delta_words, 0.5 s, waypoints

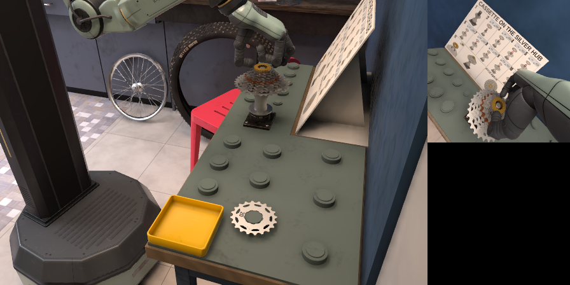R 105 386 851, 0 100 1, 100 0 -6, 24, tips 22 26 128, 22 86 130, 8 53 89, -13 48 80. Camera 530, -1 57 82, 100 3 0

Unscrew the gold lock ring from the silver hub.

R right 0 tipnear 1 cw 41 open 1t500500500i500500500m500500499r500500499
